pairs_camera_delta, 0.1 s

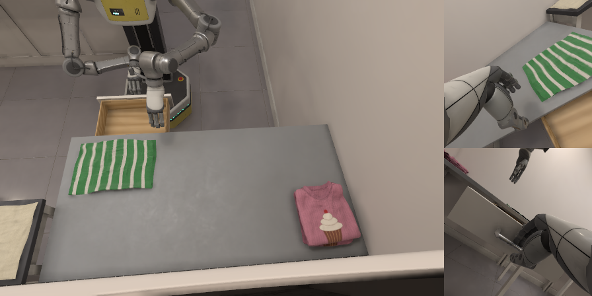R -477 -314 1396, 2 89 45, 7 45 -89, 23, tips 16 33 134, 24 72 135, 7 73 135, -11 73 130. L -285 -139 1046, -8 40 91, -8 -92 39, 71, tips 12 -7 134, 25 -94 135, 6 -94 136, -12 -95 131. Base. Camera 1844, 3 -45 -89

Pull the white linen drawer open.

R: position x=+0 y=-11 z=-5 rotation rx=+0.7 ry=-0.2 rz=+0.1 grip=+9 thumb thumb_x=-1 thumb_y=-7 thumb_z=+0 index index_x=+1 index_y=+5 index_z=+0 middle middle_x=+0 middle_y=+2 middle_z=+0 ring ring_x=+0 ring_y=+3 ring_z=+1 | L: position x=+0 y=+0 z=+0 grip=+1 thumb thumb_x=+0 thumb_y=+0 thumb_z=+0 index index_x=+0 index_y=+0 index_z=+0 ring ring_x=+0 ring_y=+1 ring_z=+0
